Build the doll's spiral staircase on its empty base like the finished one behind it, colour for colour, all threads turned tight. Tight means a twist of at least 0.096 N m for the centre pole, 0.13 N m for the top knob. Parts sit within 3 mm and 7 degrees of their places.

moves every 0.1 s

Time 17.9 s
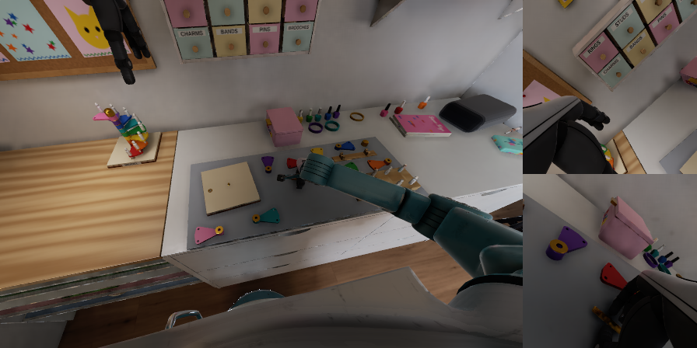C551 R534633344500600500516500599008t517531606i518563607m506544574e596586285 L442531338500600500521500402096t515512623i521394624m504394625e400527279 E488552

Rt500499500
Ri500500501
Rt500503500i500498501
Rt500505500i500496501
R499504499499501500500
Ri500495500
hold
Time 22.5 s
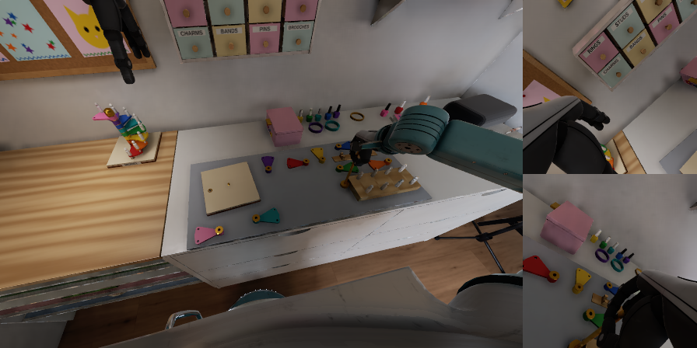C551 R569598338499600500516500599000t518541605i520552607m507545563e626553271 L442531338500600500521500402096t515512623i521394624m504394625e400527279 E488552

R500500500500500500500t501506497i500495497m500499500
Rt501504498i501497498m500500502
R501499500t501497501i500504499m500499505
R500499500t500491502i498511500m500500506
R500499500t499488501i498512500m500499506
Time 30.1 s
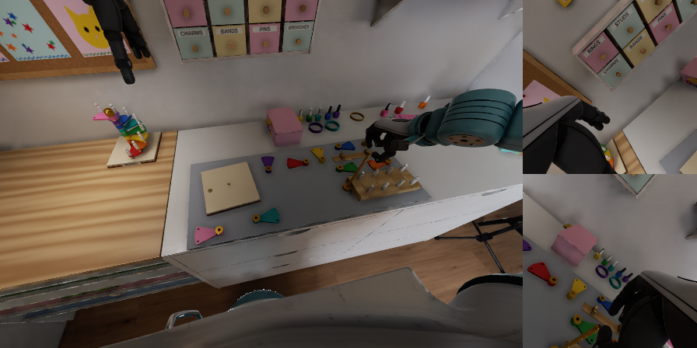C551 R575586335500600507494493600009t518530607i518564608m506544575e631525260 L442531338500600500521500402096t515512623i521394624m504394625e400527279 E488552

hold
R500503500
R501507500
R501512500
R500515500
R500517500
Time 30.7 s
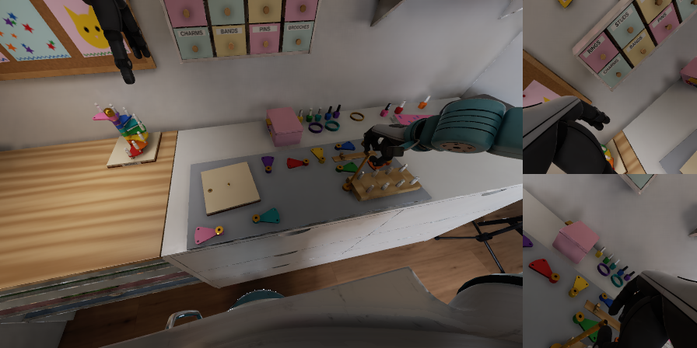C551 R576591335500600507494493600009t518530607i518564608m506544575e631527260 L442531338500600500521500402096t515512623i521394624m504394625e400527279 E488552

R500516500
R500512500
R500507500
hold
hold
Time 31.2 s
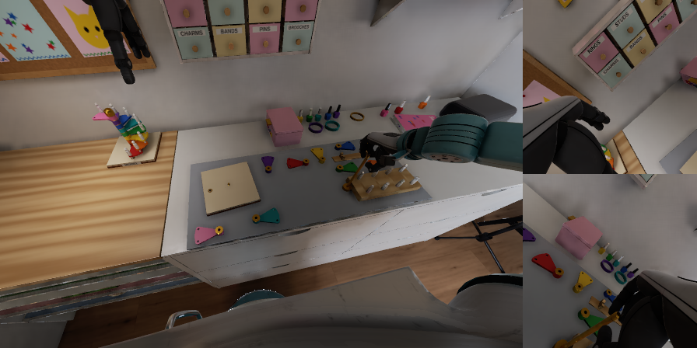C551 R576596335500600507494493600009t518530607i518564608m506544575e631530261 L442531338500600500521500402096t515512623i521394624m504394625e400527279 E488552

hold
Rt500505500i501495500
hold
Ri501495500
Ri500495500
Ri500495500
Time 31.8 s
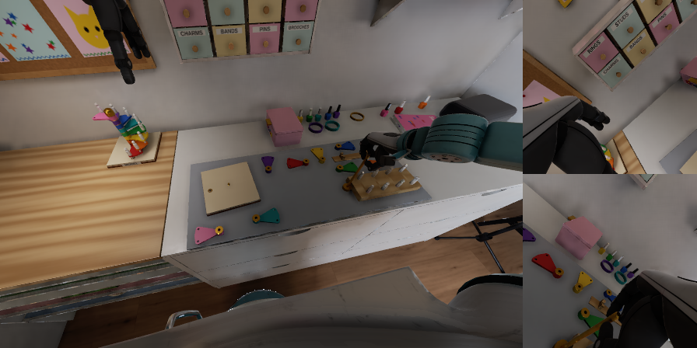C551 R576596335500600507494493600001t518535607i518557608m506544575e631530261 L442531338500600500521500402096t515512623i521394624m504394625e400527279 E488552

Rt500502500i500495500
Rt500503499i501495499
Rt500500499i500498499
Rt501502497i501497497m500500498
Rt501505496i501494496m500500497
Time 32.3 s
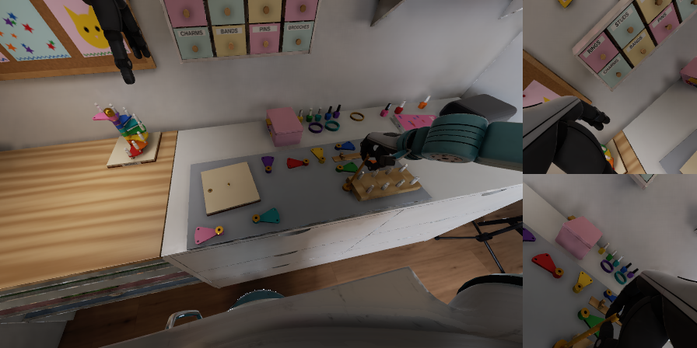C551 R576596335500600507494493600000t518535606i519554607m507544574e631530261 L442531338500600500521500402096t515512623i521394624m504394625e400527279 E488552

Rt501506496m500500497
Rt500507497i501494497m500500497
Rt500506498i501495498m500500497
Rt500503499i501497499m500500497
Rm500500497
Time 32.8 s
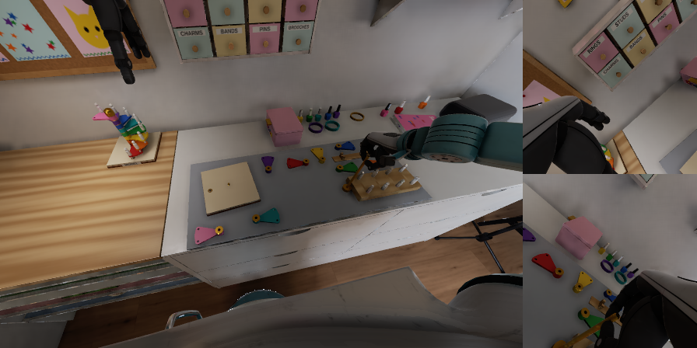C551 R576596335500600507494493600000t518536606i519554608m507544569e631530261 L442531338500600500521500402096t515512623i521394624m504394625e400527279 E488552

R500498500i500497499m500500497
R500495500m500500497
R500491500
R500487500
R500484500
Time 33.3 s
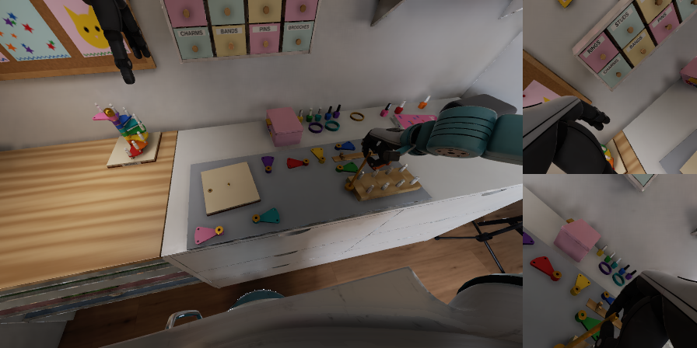C551 R576592335500600507494493600000t518536606i519554608m507544566e631528261 L442531338500600500521500402096t515512623i521394624m504394625e400527279 E488552

R500484500i501496497m500500499
R499485500t501504499i501495497m500501498
R497488500t501505498
R493491500t501506498i501494497
R488494500t501506497i501494496m500500499
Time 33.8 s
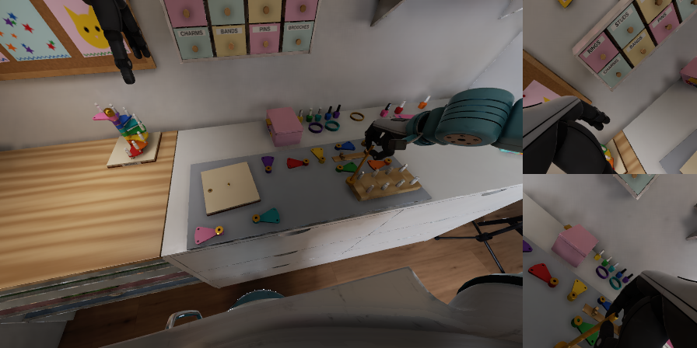C551 R574586335500600507494493600000t518536606i519554608m507545564e631527260 L442531338500600500521500402096t515512623i521394624m504394625e400527279 E488552

R481495501t501507497
R474494501i502493496
R466493501
R458492501i501493496
R452492500
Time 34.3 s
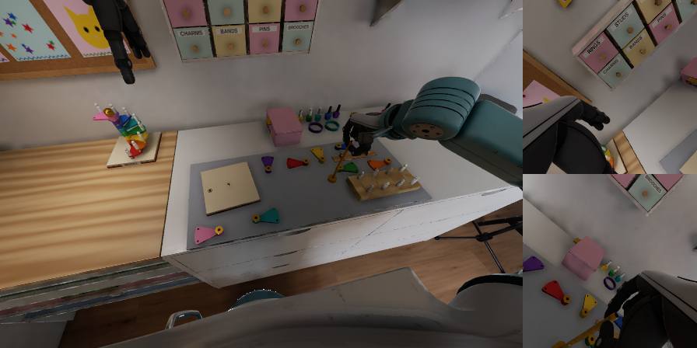C551 R556582336499600507494493600000t518536606i519553608m507545563e623557275 L442531338500600500521500402096t515512623i521394624m504394625e400527279 E488552

R447492500
R444493500e446522550
R443494501e449505546
R443495501e453490542
R443496500e455482537
